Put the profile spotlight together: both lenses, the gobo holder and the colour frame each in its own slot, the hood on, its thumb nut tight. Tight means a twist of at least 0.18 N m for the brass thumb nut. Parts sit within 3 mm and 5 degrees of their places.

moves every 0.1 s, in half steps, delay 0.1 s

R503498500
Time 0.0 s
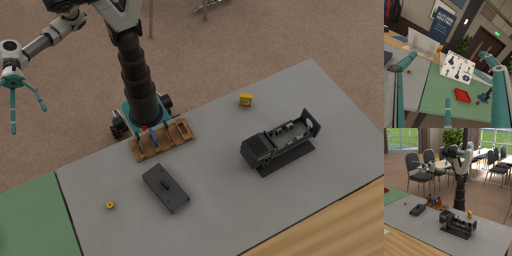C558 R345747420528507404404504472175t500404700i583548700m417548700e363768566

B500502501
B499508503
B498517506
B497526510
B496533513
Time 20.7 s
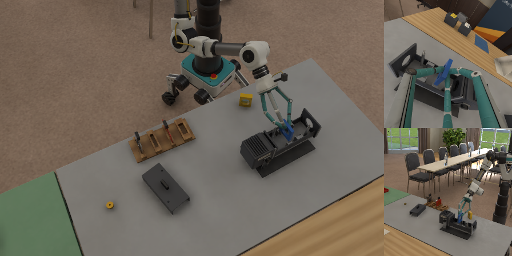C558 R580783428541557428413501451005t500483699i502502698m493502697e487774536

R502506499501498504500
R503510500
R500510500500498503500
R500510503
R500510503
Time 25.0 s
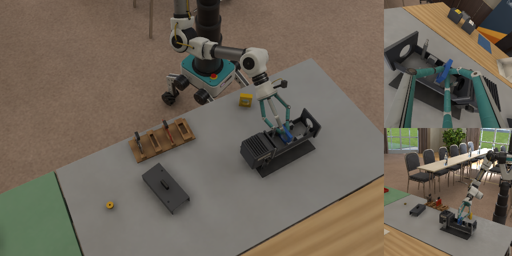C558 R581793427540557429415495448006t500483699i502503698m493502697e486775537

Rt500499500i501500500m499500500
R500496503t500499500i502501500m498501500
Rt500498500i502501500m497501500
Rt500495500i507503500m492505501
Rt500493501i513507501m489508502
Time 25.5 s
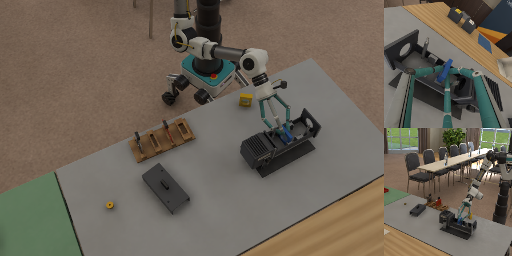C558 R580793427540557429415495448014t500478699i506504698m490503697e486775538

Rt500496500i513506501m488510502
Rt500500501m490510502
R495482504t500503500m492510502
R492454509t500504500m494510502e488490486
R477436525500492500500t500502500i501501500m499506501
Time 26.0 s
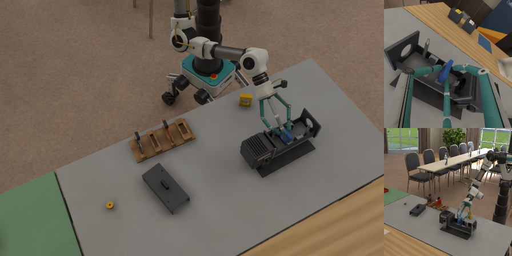C558 R581791428540558429415495448035t500477700i519510699m476510699e486775537

R458432550500482500500m503505501
R437454574502470499500t500498500i502502500m503506500
R429480592502460499500i502501500e345480514
R425500600502454499500t500497500i503502500m499500500e327466518
R425510600503452500500i502501500m499497500e323448520
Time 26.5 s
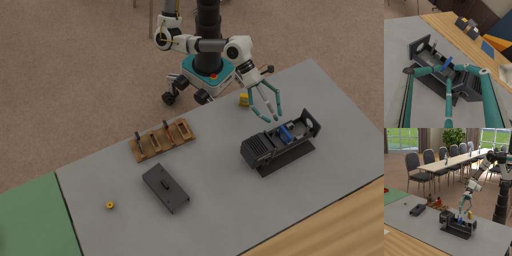C558 R570783442554557439427496432038t500475700i521512700m478516700e462772539

R425514600504452499500t500497500i503501500m498498500e327432521
R425514600504452499500
R427514602504450499500t500497500i502501500m498501500
R428514600503450500500
R430516596503452500500t500498500i502502500m498501500
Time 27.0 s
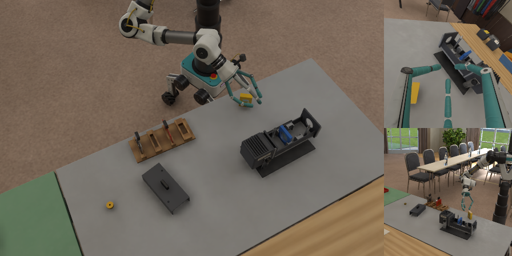C558 R555787464572558462454498411044t500471700i524514700m475514700e428755543

R436516591503456500500
R451520572503466500500t500499500
R470526548503478500500
R484526524503488500500e479456489
R494518511e491474489
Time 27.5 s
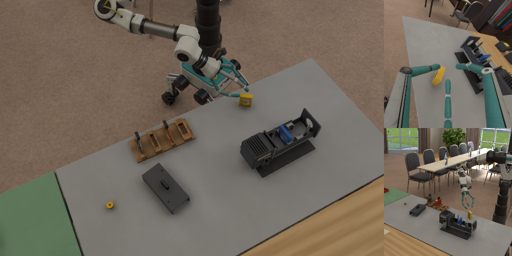C558 R545792479579559480475500403047t500470700i526515700m474515700e413737544

Re496482490
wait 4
R503498503
hold
R504500502
hold
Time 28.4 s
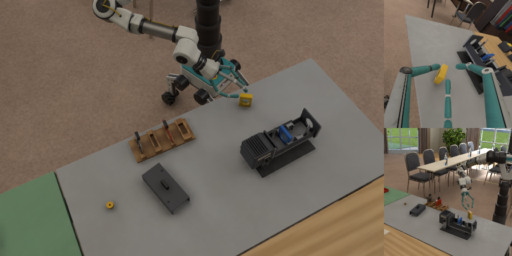C558 R545793479579559481476500403047t500470700i526515700m474515700e412736543

hold
hold
hold
R510516499500494500500
R519534497497488500500
R526548493497488500500
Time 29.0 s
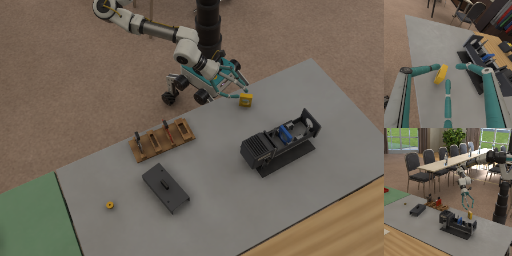C558 R546795479579559482478500402047t500470700i526515700m474515700e414735540

R524550495t500503500i497498500m503498500
R521544497500496500500t500509500i493495500m508495500
R518534500t500512500i489494500m511494500
R514522501t500507500i494497500m506497500
Rt500507498i492495497m509495497
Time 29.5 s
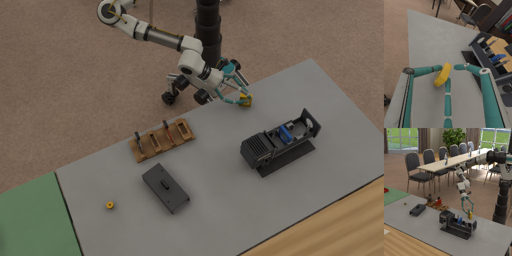C558 R551805478580558486483500402028t500480700i518510700m483511700e418738536

Rt500513495i484490493m516489493
Rt500521492i474485489m525484489
Rt500522492i476485490m520485491
Rt500521493i491486495m509486495
Rt500516495i500488499m502488498
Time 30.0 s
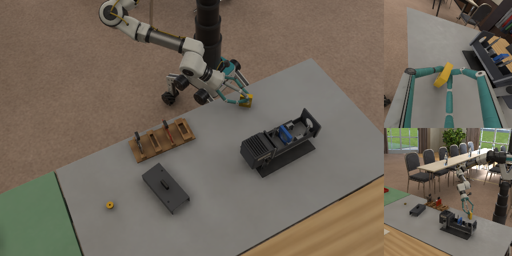C558 R551806478580559486483500401013t500482699i504509696m495509696e419738536

Ri501487499m501487498
Rt500517494i501486498m501486497
Rt500519494
Ri501486498m500486498
hold
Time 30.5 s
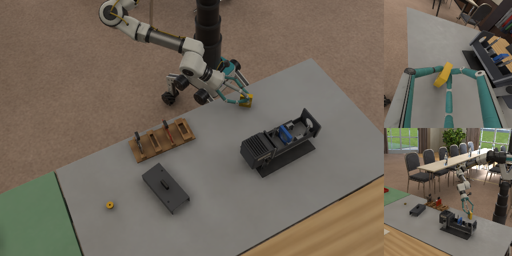C558 R551806478580559486483500402013t500480699i506508696m494508697e419738536

R500490503t500518494i502486498m499486498
R500474503
R501460502t500517495i491491496m510491495
R503454503
R501460504
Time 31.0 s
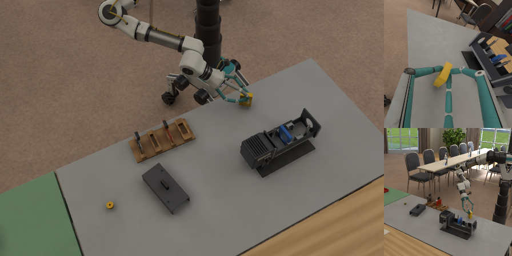C558 R551802478580559486483500402013t500480699i505508696m494507697e418736536

R501474504t500519494i491489495m511488494
Rt500521493i488486493m514486492
Rt500523492i486485492m516484491
hold
hold
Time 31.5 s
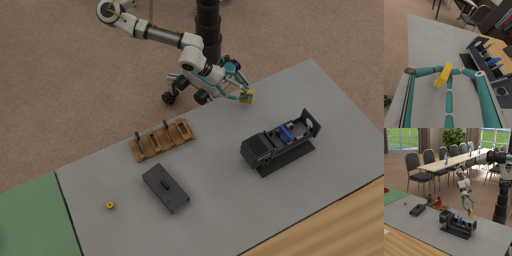C558 R551798478580559486483500402012t500481699i504508696m495508696e417735535

R507470499500504500500i487485492
R515446490500508500500
R535436470500520500500
R554446450500532500500
R571458435500542500500
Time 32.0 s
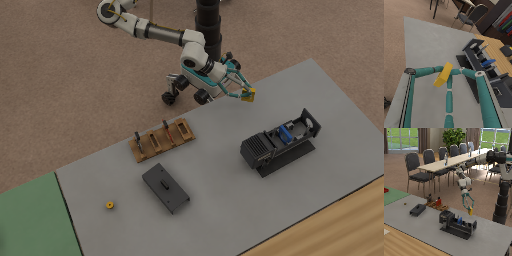C558 R554791474579559481476500403012t500481699i504508696m495508696e421741536

R579466426500546500500
R581468426499546498500i487484492m514484491
R581468426499546498500
R581468426499548498500
R581468426499548498500e657566485
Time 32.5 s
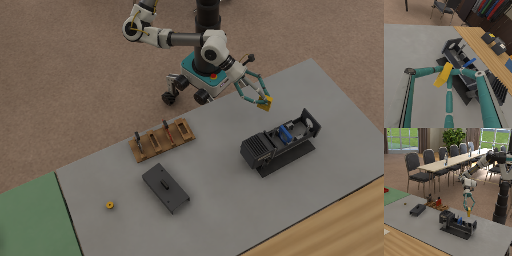C558 R570785457569559457447500415012t500481699i504508696m495508696e448764535

R583470425499548498500e661548481
R581470426499546498500i488483492m514483492
R580470427499544498500
R575472434500542500500
R563486447500536500500
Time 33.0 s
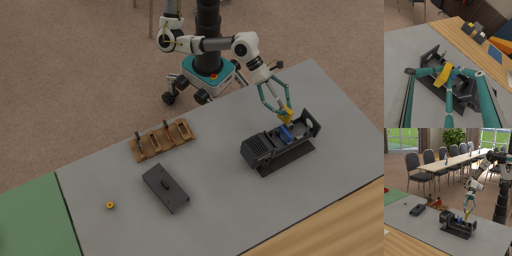C558 R586779439551559437422501437012t500480699i504508696m495507696e483771532

R546502462500526500500e588494494
R526520478499516498500e544498501
R509526489
R502522499i489482492m513483492
hold
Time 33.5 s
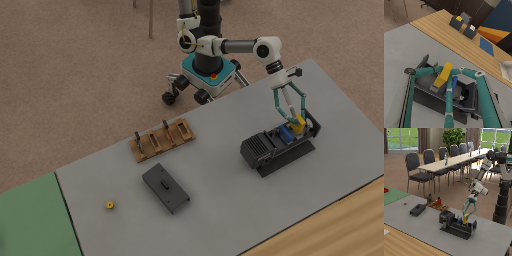C558 R593782431541559430413501450012t500480699i504507696m495507696e494771532

hold
Ri485487492m516486491
hold
hold
hold
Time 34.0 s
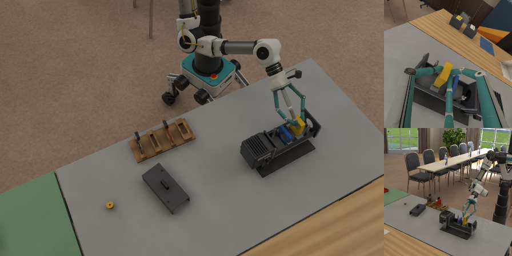C558 R593783431541558430413502450012t500481699i504508696m495508696e494772532

hold
R498494504
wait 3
R498498501503498500500
R498498501504496502500
R498500501
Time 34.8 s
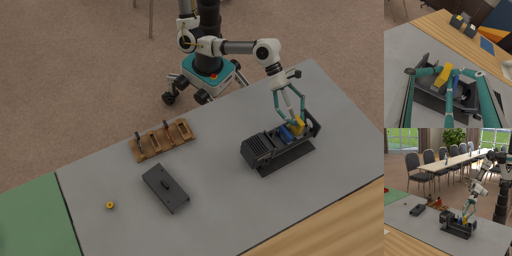C558 R592783431542559431414502449012t500481699i504508696m496508696e494771532

R500502503503498500500
R500506503
R500508503
R500512503
R500510503
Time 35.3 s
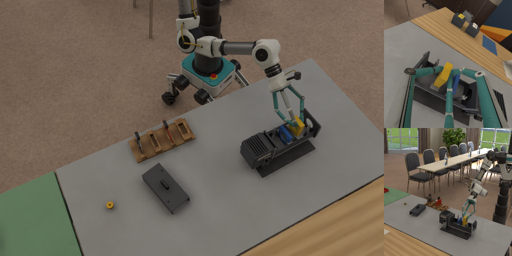C558 R592785431542560432414502449012t500481699i504508696m495508696e493771532

R500508503
Ri486485492
hold
hold
R498516504
R498534504
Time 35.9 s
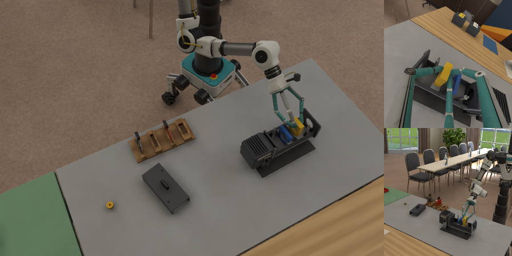C558 R593786431542560432414503449012t500481699i504508696m496508696e493772533

R498540504
R500530503t500517495i489489494m512489494
Rt500506498i496496498m504496498
Rt500499500i501500500m499500500
Rt500499500i501501500m499501500
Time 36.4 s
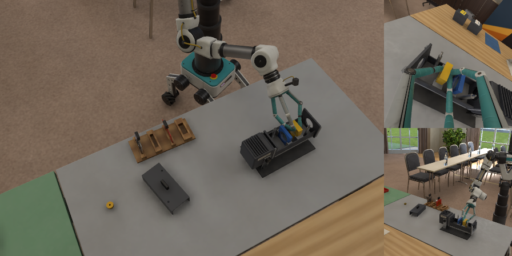C558 R593793431542560432414503449013t500480699i504508696m495508697e493773535

R500496503t500499500i502501500m499501500
Rt500499500i502501500m498501500
Rt500495500i508503501m492503501
Rt500493500i513504502m487504502
Rt500495500i512503502m488503502
Rt500499500i508501502m492501501
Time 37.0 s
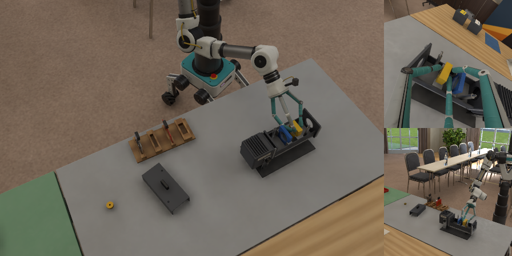C558 R592793431542560432414503449035t500472699i517513698m482513698e493773535

R497480505t500503500i504500501m496500501e491494489
R492450512i503500501e488490484
R469428516
R436426519m499500500
R400444513
